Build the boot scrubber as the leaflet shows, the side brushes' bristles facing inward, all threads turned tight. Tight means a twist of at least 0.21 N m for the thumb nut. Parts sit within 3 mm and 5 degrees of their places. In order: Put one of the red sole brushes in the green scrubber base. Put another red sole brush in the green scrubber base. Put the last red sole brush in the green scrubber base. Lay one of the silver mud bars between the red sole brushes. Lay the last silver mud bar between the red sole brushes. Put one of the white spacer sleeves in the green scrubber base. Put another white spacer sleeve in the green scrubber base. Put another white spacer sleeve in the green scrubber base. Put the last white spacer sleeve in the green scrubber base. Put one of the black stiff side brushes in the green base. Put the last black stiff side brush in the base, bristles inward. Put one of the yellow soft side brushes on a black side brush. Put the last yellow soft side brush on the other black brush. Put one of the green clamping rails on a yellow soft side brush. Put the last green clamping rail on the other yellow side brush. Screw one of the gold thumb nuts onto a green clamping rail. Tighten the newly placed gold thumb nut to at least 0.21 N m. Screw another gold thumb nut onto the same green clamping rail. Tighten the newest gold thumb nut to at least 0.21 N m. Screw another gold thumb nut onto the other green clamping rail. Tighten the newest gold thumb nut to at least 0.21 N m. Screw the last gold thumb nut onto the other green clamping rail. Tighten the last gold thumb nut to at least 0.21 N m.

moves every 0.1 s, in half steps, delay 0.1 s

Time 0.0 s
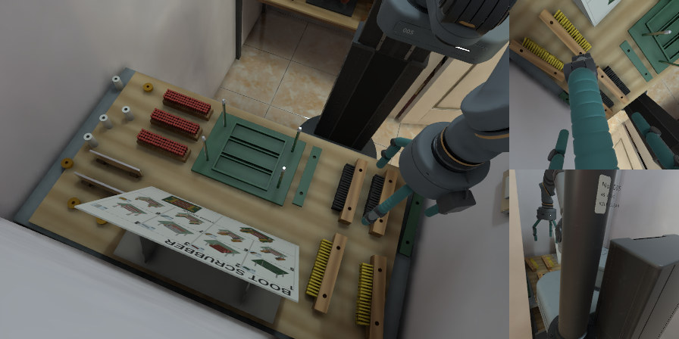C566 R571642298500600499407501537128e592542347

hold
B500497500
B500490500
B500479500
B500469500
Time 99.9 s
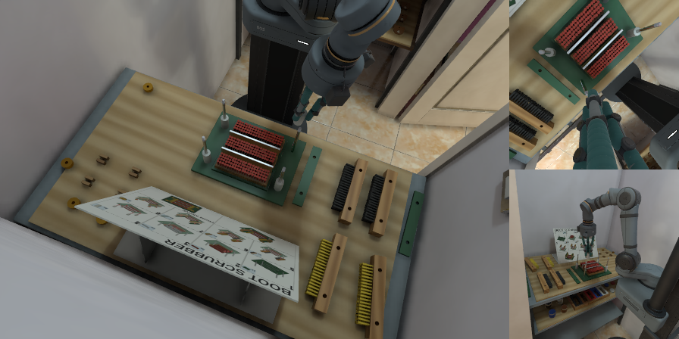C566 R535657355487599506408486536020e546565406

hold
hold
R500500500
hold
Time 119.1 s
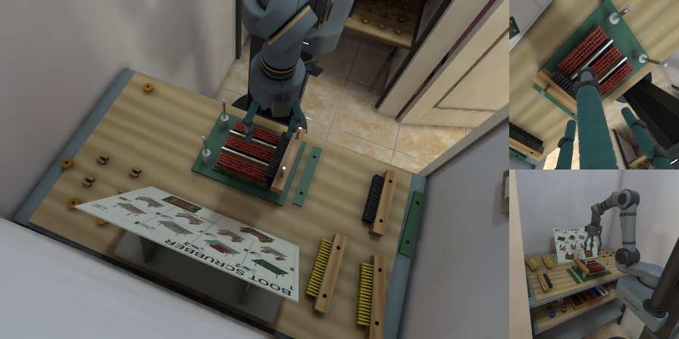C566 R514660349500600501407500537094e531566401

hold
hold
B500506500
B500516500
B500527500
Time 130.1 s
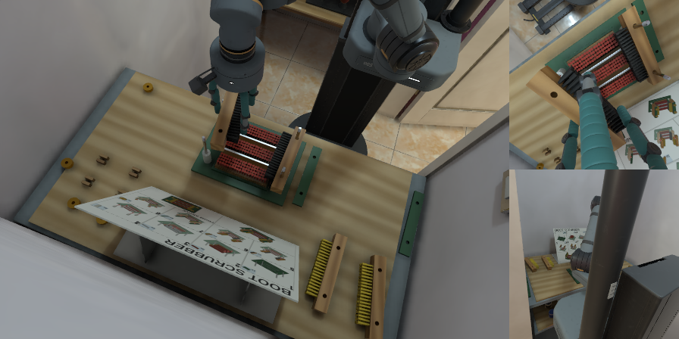C566 R494658355500600499596500473079e548579376

R483522508500516500500
R493524503
R500516500
hold
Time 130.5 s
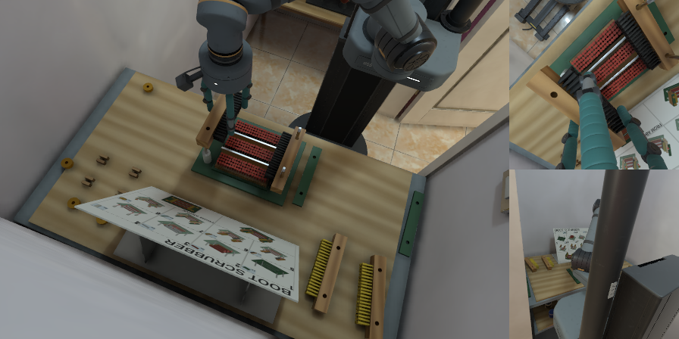C566 R491663357500600499593499463079e545581376

hold
hold
hold
R490500501
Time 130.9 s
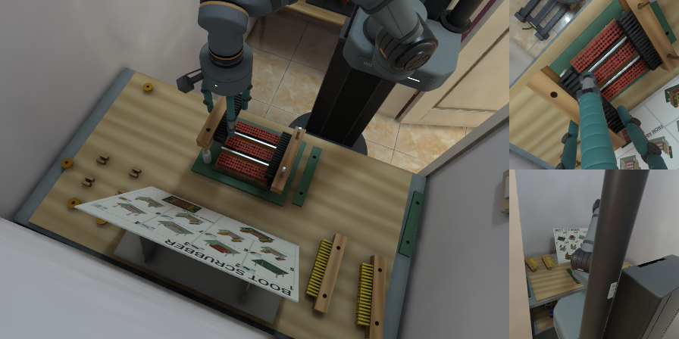C566 R491663356500600499593500464079e545581376

R479500503
R479500503
R487502501499502502500
R494504501
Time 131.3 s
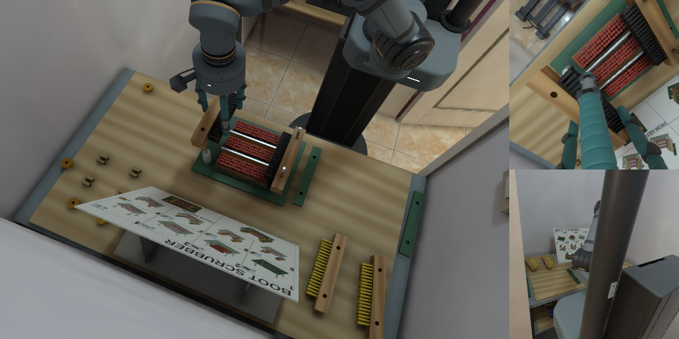C566 R486664357500600499593500463079e542583376

R500506500
R500510500
R499514502
R499516502
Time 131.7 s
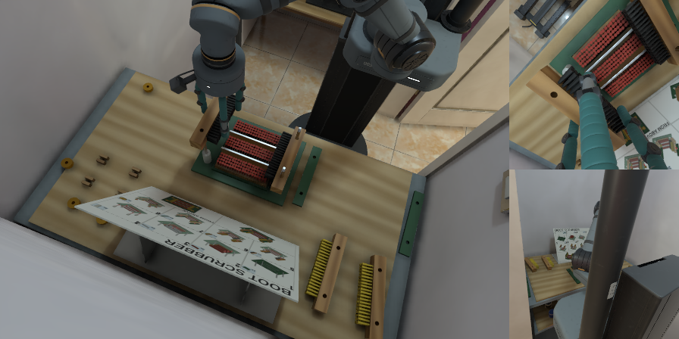C566 R487666357499600499593500463079e542583376

R496516502
R494514501
R496510502
R499504502502500501500
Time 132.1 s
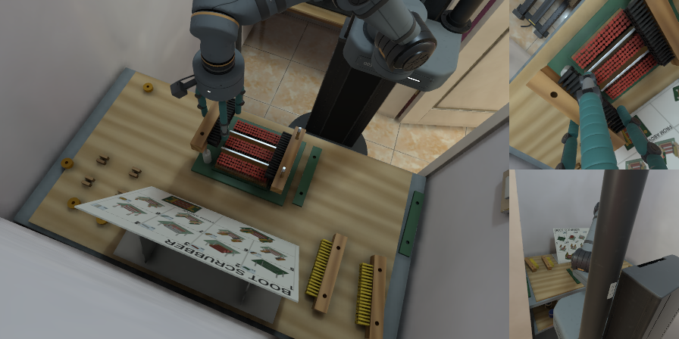C566 R487669357500600499593500463079e541584375

R502502501
R504504500
R506504499
R503506499
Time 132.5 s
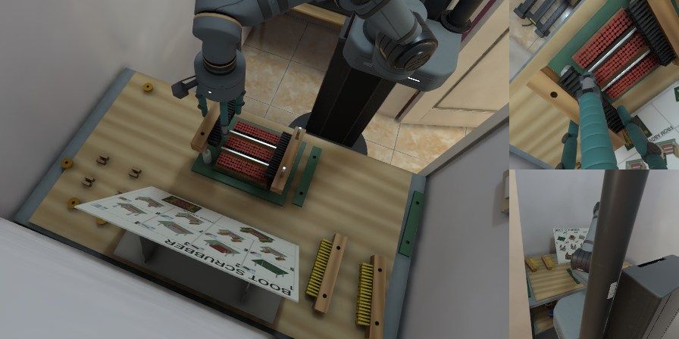C566 R487669357499600500593501463079e542584375

R497508501
hold
hold
R500498500
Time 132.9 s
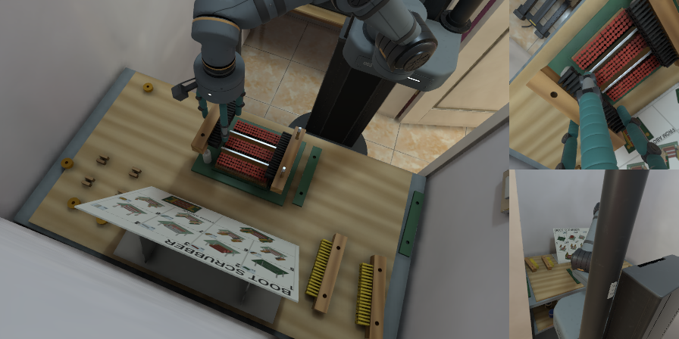C566 R487670357499600500593500463079e542585375

hold
R500500500
R500508500
R500520500
R500536500
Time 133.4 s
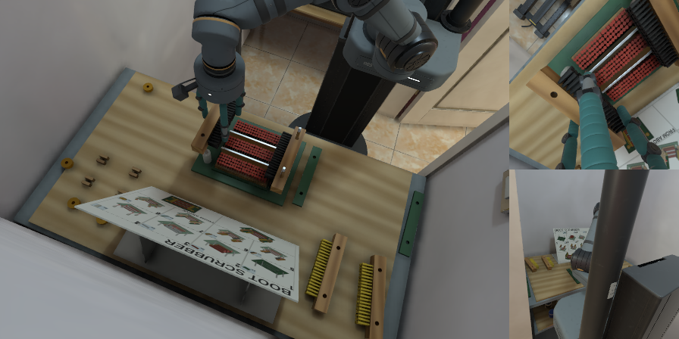C566 R487672357499600500593500463079e541585375

R500548500
R500550500
R501544498
R501532498
